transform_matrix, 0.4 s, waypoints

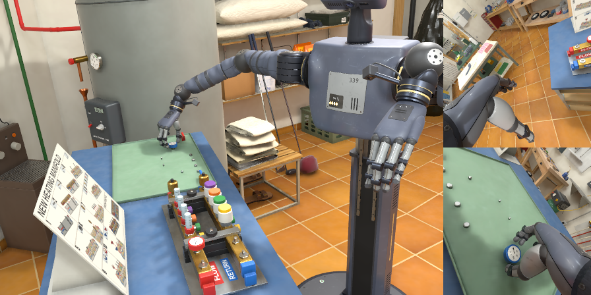R 211 -761 36, 0 0 -100, 100 2 0, 52, tips 15 14 125, 23 80 125, 6 81 125, -10 40 66, -21 39 59. L 500 300 307, 0 0 -100, -100 0 0, 96, tips 15 12 123, 21 -106 124, 4 -106 125, -13 -107 122, -28 -104 102. Base. Camera 1231 609 682, -64 -67 -38, -70 71 -8
right matrix: -0.017 1.000 -0.002 0.211 1.000 0.017 0.001 -0.761 0.001 -0.002 -1.000 0.036; gripper: 0.052; thumb: 0.015 0.014 0.125; index: 0.023 0.080 0.125; middle: 0.006 0.081 0.125; ring: -0.010 0.040 0.066; little: -0.021 0.039 0.059
left matrix: 0.001 -1.000 0.000 0.500 -1.000 -0.001 0.000 0.300 0.000 0.000 -1.000 0.307; gripper: 0.096; thumb: 0.015 0.012 0.123; index: 0.021 -0.106 0.124; middle: 0.004 -0.106 0.125; ring: -0.013 -0.107 0.122; little: -0.028 -0.104 0.102
base: 0.000 0.000 0.000

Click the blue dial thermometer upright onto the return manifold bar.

right matrix: -0.016 1.000 -0.003 0.211 1.000 0.016 0.001 -0.761 0.001 -0.003 -1.000 0.031; gripper: 0.050; thumb: 0.015 0.016 0.125; index: 0.023 0.078 0.125; middle: 0.006 0.079 0.125
